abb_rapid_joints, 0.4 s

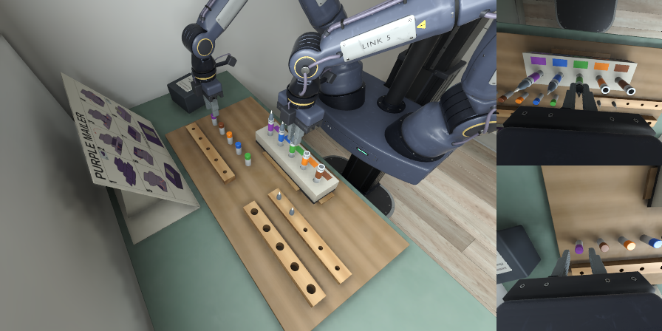R joints 7 29 -8 93 -19 55 0, 480 -337 84, 0 0 -100, 6 100 0, 36. L joints -37 37 4 96 -20 61 49, 396 -39 138, 1 0 -100, 6 100 0, 12. Torso joints 466. Camera 742 252 611, -33 -50 -80, -80 59 -4
T_ROB_R: MoveAbsJ [7.0,29.3,-8.0,92.5,-19.1,55.1,0.3], vmax, fine, tool0;
T_ROB_R: g_MoveTo 36.1;
T_ROB_L: MoveAbsJ [-36.6,37.5,4.0,96.0,-20.4,61.0,48.7], vmax, fine, tool0;
T_ROB_L: g_MoveTo 12.0;
Set_torso [465.8];

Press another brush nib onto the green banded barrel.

T_ROB_R: MoveAbsJ [6.9,29.2,-8.0,92.5,-19.1,55.3,0.2], vmax, fine, tool0;
T_ROB_L: MoveAbsJ [-36.4,37.5,4.0,95.8,-20.1,61.6,48.3], vmax, fine, tool0;
T_ROB_L: g_MoveTo 29.8;
Set_torso [465.0];
